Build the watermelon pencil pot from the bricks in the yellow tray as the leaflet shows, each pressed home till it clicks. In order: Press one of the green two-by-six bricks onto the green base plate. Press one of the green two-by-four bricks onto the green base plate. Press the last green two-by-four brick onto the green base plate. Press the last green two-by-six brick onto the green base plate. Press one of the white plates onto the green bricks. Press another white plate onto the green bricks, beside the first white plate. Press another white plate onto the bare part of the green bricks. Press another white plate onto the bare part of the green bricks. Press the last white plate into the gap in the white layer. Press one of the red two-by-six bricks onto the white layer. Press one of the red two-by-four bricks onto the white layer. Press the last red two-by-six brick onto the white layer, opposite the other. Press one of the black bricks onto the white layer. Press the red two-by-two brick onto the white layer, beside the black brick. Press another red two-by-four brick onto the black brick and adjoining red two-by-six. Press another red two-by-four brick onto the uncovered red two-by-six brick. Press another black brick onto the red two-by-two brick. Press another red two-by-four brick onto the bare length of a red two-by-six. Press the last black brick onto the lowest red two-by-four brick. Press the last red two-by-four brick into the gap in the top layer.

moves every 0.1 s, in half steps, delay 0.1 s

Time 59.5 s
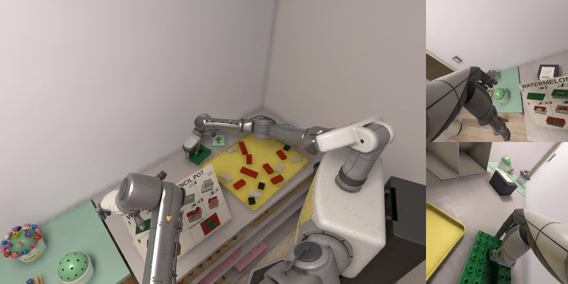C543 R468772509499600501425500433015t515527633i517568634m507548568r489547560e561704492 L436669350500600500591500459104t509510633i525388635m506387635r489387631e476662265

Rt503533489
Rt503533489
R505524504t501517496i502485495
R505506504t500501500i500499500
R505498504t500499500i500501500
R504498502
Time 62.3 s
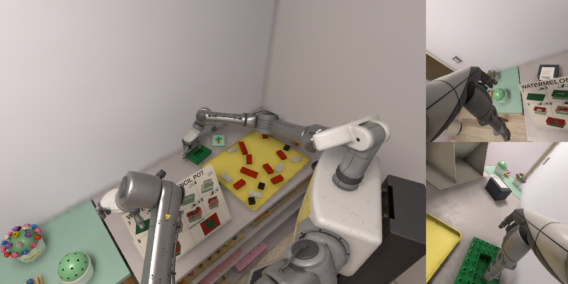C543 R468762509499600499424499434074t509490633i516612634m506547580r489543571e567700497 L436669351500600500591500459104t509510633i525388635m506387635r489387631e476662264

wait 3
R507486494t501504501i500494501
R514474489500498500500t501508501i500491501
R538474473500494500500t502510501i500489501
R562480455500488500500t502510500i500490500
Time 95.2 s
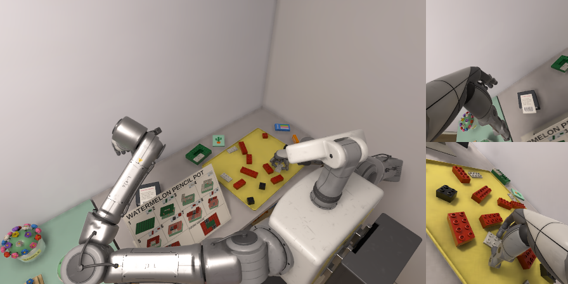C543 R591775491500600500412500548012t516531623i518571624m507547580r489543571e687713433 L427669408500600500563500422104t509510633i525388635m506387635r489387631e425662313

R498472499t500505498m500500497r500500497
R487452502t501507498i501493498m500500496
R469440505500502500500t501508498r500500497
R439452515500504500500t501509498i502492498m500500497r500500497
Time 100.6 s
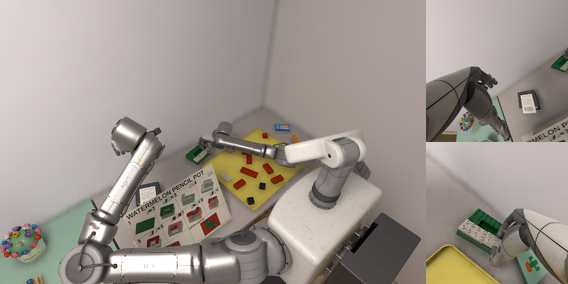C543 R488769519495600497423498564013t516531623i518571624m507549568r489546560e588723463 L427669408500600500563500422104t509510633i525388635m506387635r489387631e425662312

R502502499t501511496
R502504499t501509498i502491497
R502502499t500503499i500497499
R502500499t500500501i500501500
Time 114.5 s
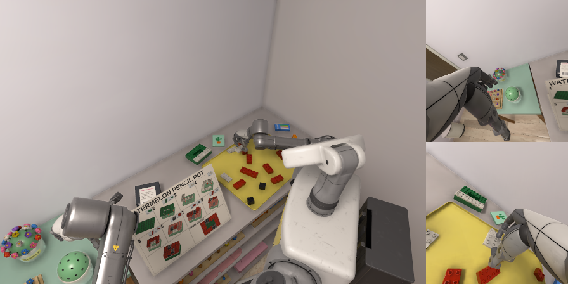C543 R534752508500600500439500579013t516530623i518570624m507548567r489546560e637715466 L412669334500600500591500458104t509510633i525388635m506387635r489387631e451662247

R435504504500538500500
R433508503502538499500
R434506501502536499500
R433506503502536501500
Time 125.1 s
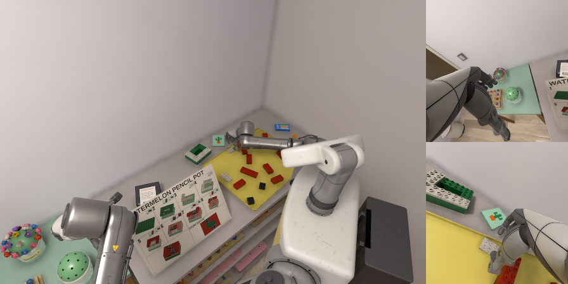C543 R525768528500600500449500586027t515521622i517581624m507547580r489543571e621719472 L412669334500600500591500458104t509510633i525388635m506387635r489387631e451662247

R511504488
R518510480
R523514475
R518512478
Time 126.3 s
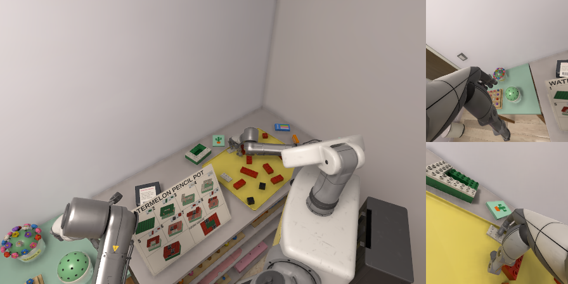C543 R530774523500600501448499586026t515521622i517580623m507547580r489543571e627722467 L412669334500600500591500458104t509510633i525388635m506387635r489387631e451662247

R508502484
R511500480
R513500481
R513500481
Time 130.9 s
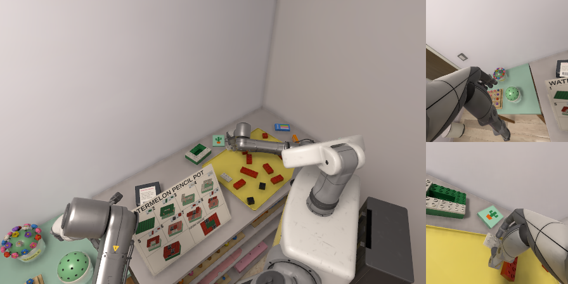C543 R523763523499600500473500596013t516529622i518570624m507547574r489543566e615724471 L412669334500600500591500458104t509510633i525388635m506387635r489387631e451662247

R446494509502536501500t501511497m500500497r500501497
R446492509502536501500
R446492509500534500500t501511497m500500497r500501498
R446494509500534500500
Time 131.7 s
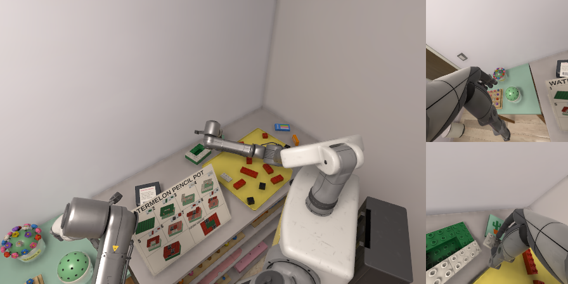C543 R499762528500600500527500596013t516529622i518570624m507548568r489545561e573729470 L412669334500600500591500458104t509510633i525388635m506387635r489387631e451662247

R448494509502534501500
R448496509502534501500
R452504508502532501500
R459512508502528501500
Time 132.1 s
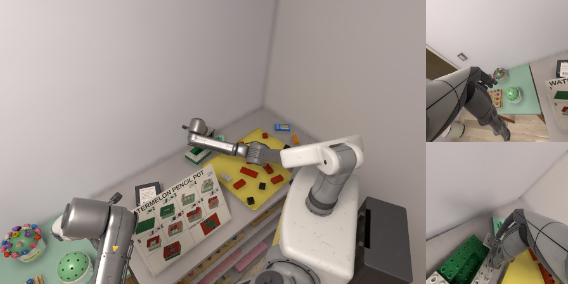C543 R487761530500600499552500586014t516529622i518570624m507549567r489546560e552724467 L412669334500600500591500458104t509510633i525388635m506387635r489387631e451662247

R474520504500516500500
R492520500500506500500
R500512500502502501500
hold
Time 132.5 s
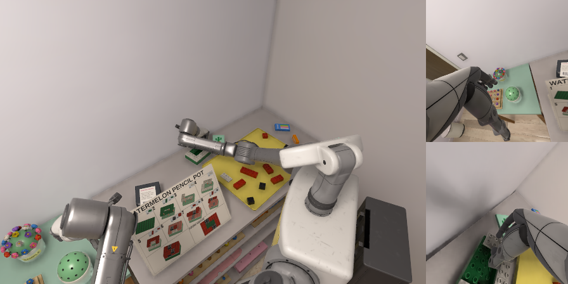C543 R480765531501600499563500578014t516529622i518570624m507549567r489546560e539719464 L411669334500600500591500458104t509510633i525388635m506387635r489387631e451662247

hold
hold
R502498499
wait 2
R502502501505502503500
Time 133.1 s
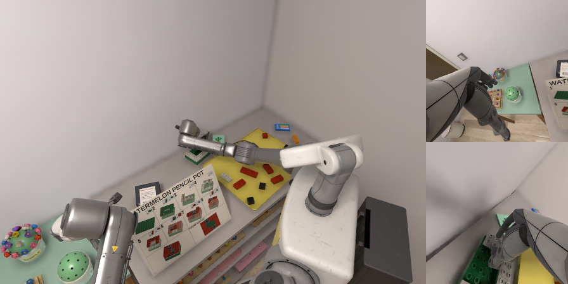C543 R480766531500600500563500578014t516529622i518570624m507549567r489546560e539719464 L412669334500600500591500458104t509510633i525388635m506387635r489387631e451662246

R500506500511502505500e506504500
R500508500507500504500
R502506501
R502508499
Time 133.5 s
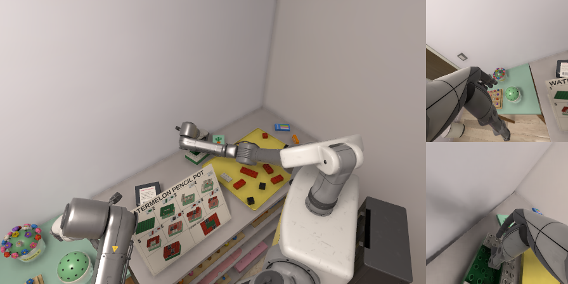C543 R479767532498600505564497577014t516529622i518570624m507549567r489546560e541720464 L412669334500600500591500458104t509510633i525388635m506387635r489387631e451662246

R502508499
R505504497
R505500495
R505500497
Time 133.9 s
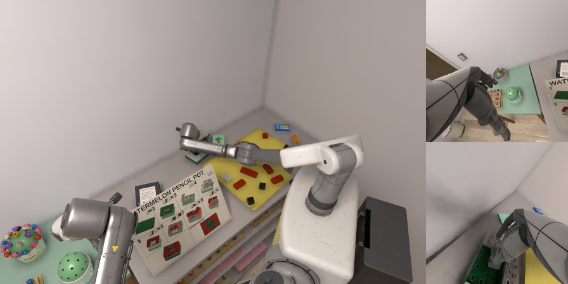C543 R480769532498600505564498577014t516529622i518570624m507549567r489546560e541721463 L412669334500600500591500458104t509510633i525388635m506387635r489387631e451662246

hold
R502500499
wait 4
R502502499
R502504499t501508498i501492498
Rt500503499i500497499
R502502499t500499500i500501500
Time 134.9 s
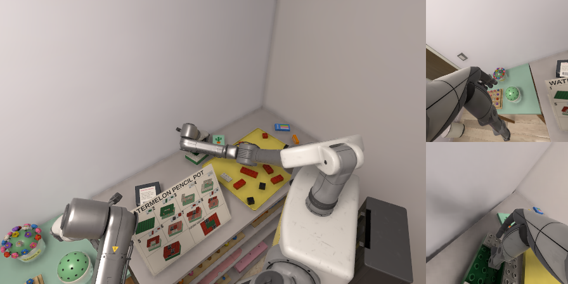C543 R480769532498600505564498577014t516529622i518570624m507549567r489546560e541721463 L412669333500600500591500458104t509510633i525388635m506387635r489387631e451662246

R502500499
R502496499t500498500i500501500
Ri500502500
Rt499496500i499504500m500500501r500500501
R502492499t499496500i499506500m500499506r500498505
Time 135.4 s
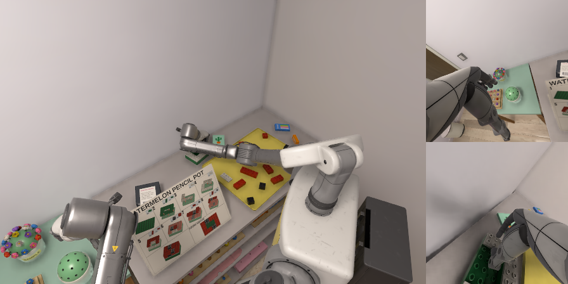C543 R480769532498600505564498577016t516528622i518571624m507549567r489546560e542721463 L412669334500600500591500458104t509510633i525388635m506387635r489387631e451662247

R502486499t500502500i500498500m500498513r500497511
R502484499t501505500i501495500
R504486499
R507490498495500497500t501505500i501495500
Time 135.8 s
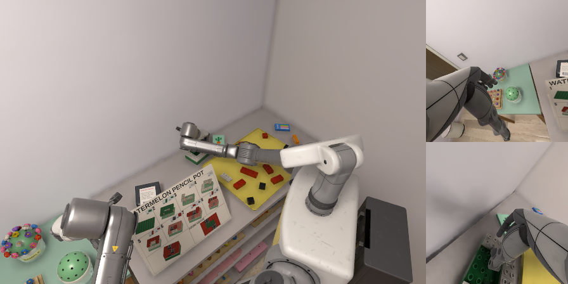C543 R480767531498600505564498577015t516528622i518572624m507547579r489543570e542721464 L412669334500600500591500458104t509510633i525388635m506387635r489387631e451662246

R512496495491500496500t501505500i500495500
R507498496492500498500t501505500i500495500
R505498497t501505500i500495500
Rt501505500i501495500
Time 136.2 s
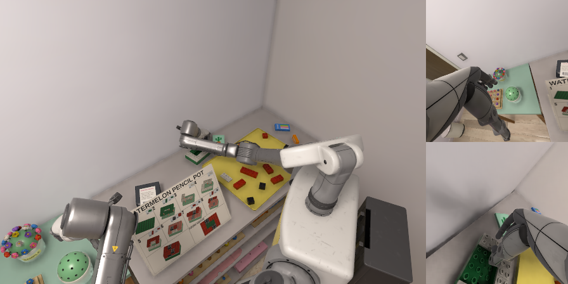C543 R481766531500600500564500577007t517534622i518566624m507547580r489543571e542720464 L412669334500600500591500458104t509510633i525388635m506387635r489387631e451662246

Rt501505500i501495500
R502502499t501505500i501495500
R502508499t501505500i500495500
R502516499t501505500i500495500
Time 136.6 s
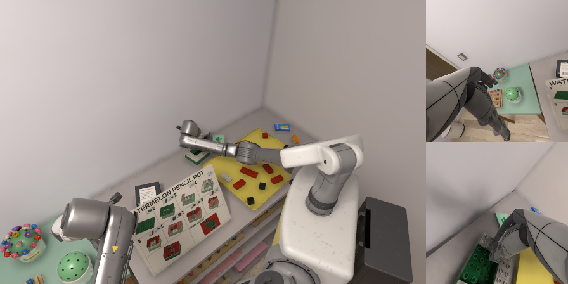C543 R481767531500600500564500577000t518540622i519560624m507547580r489543571e542720464 L412669334500600500591500458104t509510633i525388635m506387635r489387631e451662246

R502520499t501505500
R502522499500500500500t500503499i500497499m500500499
R502528499t500507498i501494497m500500497r500500497
R502530501t501510496i502491495m500500496
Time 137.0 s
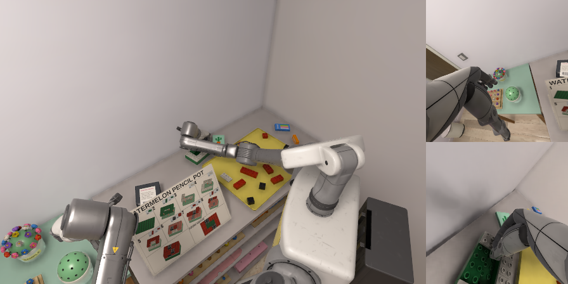C543 R481769530500600501564500577000t519544622i520556623m507547580r489543571e541720464 L412669333500600500591500458104t509510633i525388635m506387635r489387631e451662246

R504532501t501509497r500500497
R504532501t501509498m500500497r500500497
R503534503t500509499m500500497r500500497
Rt500508499m500500497r500500497
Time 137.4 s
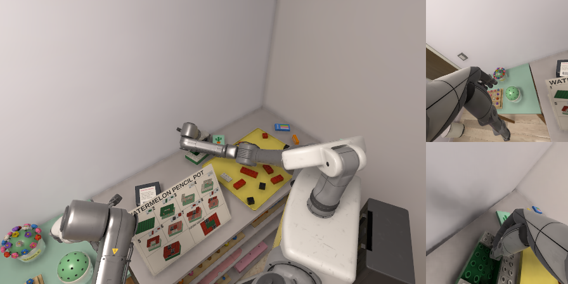C543 R481769530500600501564499577000t519544620i520555622m507547576r489543567e540720463 L412669332500600500591500458104t509510633i525388635m506387635r489387631e451662247

Rt500508499m500500497r500501497
hold
Rt500509499m500500497r500501497
hold
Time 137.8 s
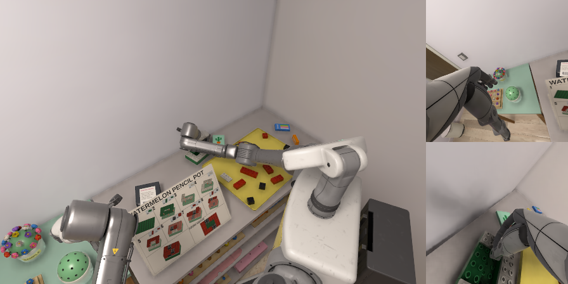C543 R481769530499600501564500577000t519544620i520555622m507547572r489544563e540720463 L412669333500600500591500458104t509510633i525388635m506387635r489387631e451662247

Rt500509499m500501497r500501498
R504530501t500508498
R504518501t500505500i500496499m500500501r500500502
R504502501t499500501i499502501m500497505r500499506
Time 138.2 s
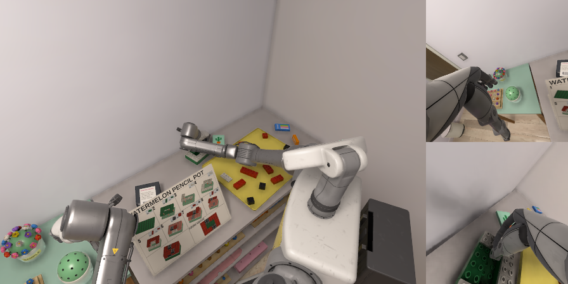C543 R481769530499600501564500577000t519544620i520555622m507548569r489545561e540720463 L412669333500600500591500458104t509510633i525388635m506387635r489387631e451662247

R504494501t498492502i498510502m500499506r500497508
R504486501t498489502i498513502m499500505r500498507
R505474497t498486501i498516501m499500504r500500505
R505466495500496500500t498487500i498514500m500500502
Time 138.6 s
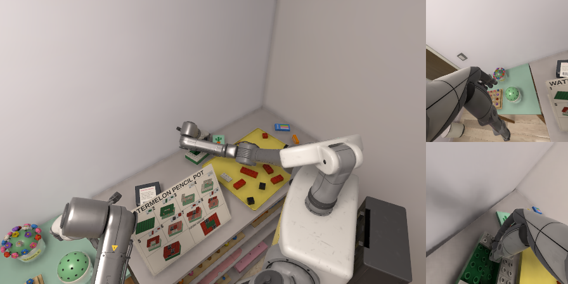C543 R481768531500600500564500577001t518538622i519563623m507546575r489543569e541720464 L411669334500600500591500458104t509510633i525388635m506387635r489387631e451662247

R509468488500484500500t498488500i499511500m500500502
R511472482500474500500t499491500i499507500m500501504
R514484477500466500500e552520514
R517494475500462500500
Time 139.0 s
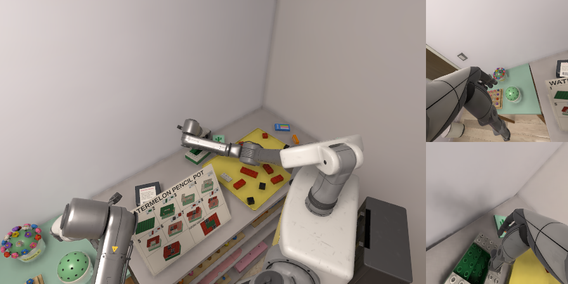C543 R483762529500600500555500584023t515523622i517579624m507546578r489544572e547723465 L412669333500600500591500458104t509510633i525388635m506387635r489387631e451662246

R519500476500462500500
R517500475498462499500
R515500475498462499500
R517500475500462500500
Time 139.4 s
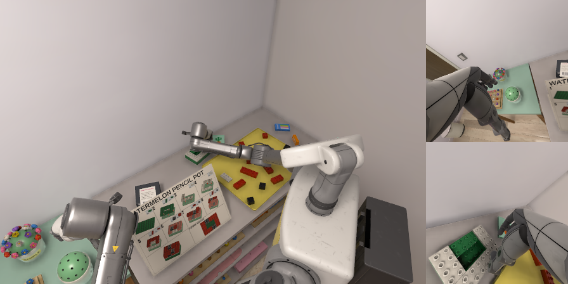C543 R486761523500600501529499596026t515521622i517580624m507547580r489544572e561727468 L412669334500600500591500458104t509510633i525388635m506387635r489387631e451662246

R517500473499464502500
R519500476498464501500e555502512
R517500475498462499500
R517500475500462500500
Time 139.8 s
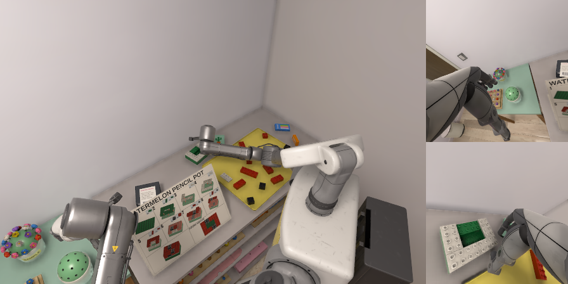C543 R489761518500600500500500600026t515521622i517580624m507547580r489544572e574730470 L412669334500600500591500458104t509510633i525388635m506387635r489387631e451662247

R517500475500462500500
R517500475498462501500
R517498475498462501500
R517498475499462502500
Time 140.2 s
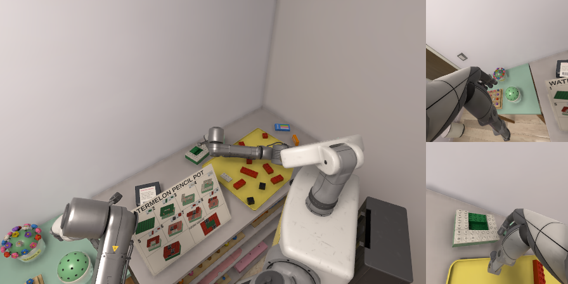C543 R493762512500600501471500596026t515521622i517580624m507547580r489544572e586729471 L412669334500600500591500458104t509510633i525388635m506387635r489387631e451662247

R517500475500462500500
R517500475498464499500e546480514
R517500475498462499500e546476514
R517498475499462502500e545476512
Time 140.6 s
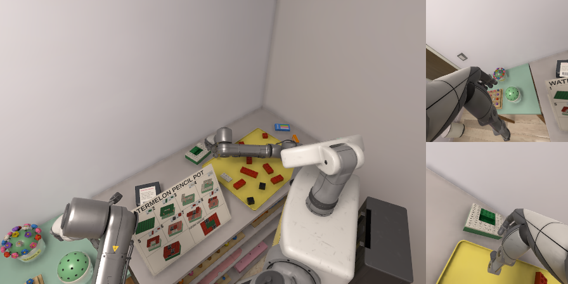C543 R496762507500600500445500584026t515521622i517580624m507547580r489544572e597726474 L412669334500600500591500458104t509510633i525388635m506387635r489387631e451662247

R517498475499462502500
R517500475498462499500
R517500475498462499500
R517498475499462502500
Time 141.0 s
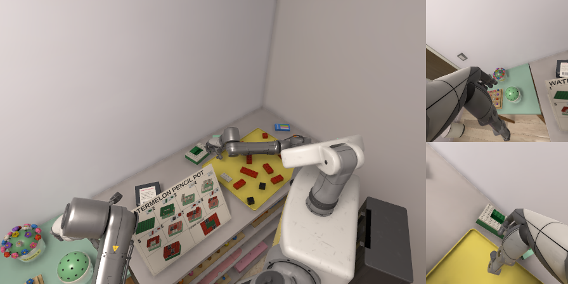C543 R499762502500600501423500564026t515521622i517580624m507547580r489544572e607720476 L412669334500600500591500458104t509510633i525388635m506387635r489387631e451662247

R517498475499464502500
R517498473498464499500
R517500475498462499500
R517500475500462500500
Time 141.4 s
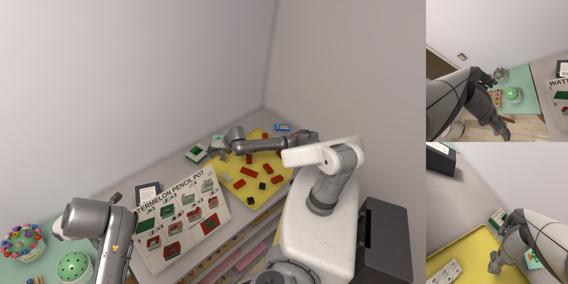C543 R503762496500600501408500540026t515521622i517580624m507547580r489544572e614713479 L412669334500600500591500458104t509510633i525388635m506387635r489387631e451662247

R517500475500462500500
R517498475498462499500
R517496475498462501500
R517498475498462501500
